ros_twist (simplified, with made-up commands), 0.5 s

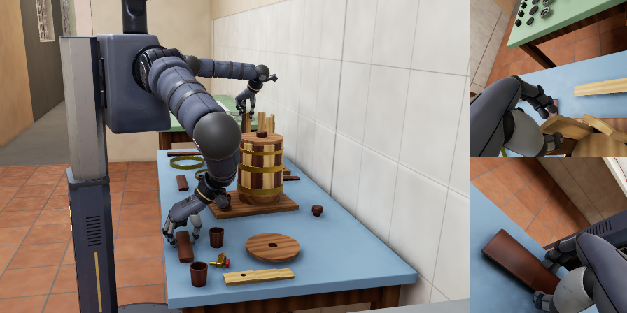R 102 -264 16, 3 15 -99, -98 21 0, 33, tips 15 22 124, 23 70 125, 6 70 125, -10 40 62, -21 39 56. L 638 439 217, 1 -4 -100, 29 -96 4, 27, tips 15 -26 125, 24 -68 126, 6 -68 125, -10 -40 63, -22 -40 58. Base. Camera -213 -1278 559, 40 87 -27, 91 -41 2

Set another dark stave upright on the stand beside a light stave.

right_twist: {linear: {x: 0.000, y: 0.000, z: 0.000}, angular: {x: 0.00, y: 0.00, z: 0.00}}
right_gripper: {position: 0.018}
right_thumb: {thumb_x: 0.000, thumb_y: 0.000, thumb_z: 0.000}
right_index: {index_x: 0.000, index_y: 0.000, index_z: 0.000}
right_middle: {middle_x: 0.000, middle_y: 0.000, middle_z: 0.000}
right_ring: {ring_x: 0.000, ring_y: 0.001, ring_z: -0.005}
right_little: {little_x: -0.001, little_y: 0.001, little_z: -0.006}
left_twist: {linear: {x: 0.000, y: -0.001, z: 0.011}, angular: {x: 0.01, y: 0.00, z: -0.01}}
left_gripper: {position: 0.027}
left_thumb: {thumb_x: 0.000, thumb_y: 0.000, thumb_z: 0.000}
left_index: {index_x: 0.000, index_y: 0.000, index_z: 0.000}
left_middle: {middle_x: 0.000, middle_y: 0.000, middle_z: 0.000}
left_ring: {ring_x: 0.000, ring_y: 0.000, ring_z: 0.005}
left_little: {little_x: -0.001, little_y: 0.000, little_z: 0.002}
cmd_vel: {linear: {x: 0.000, y: 0.000}, angular: {z: 0.000}}
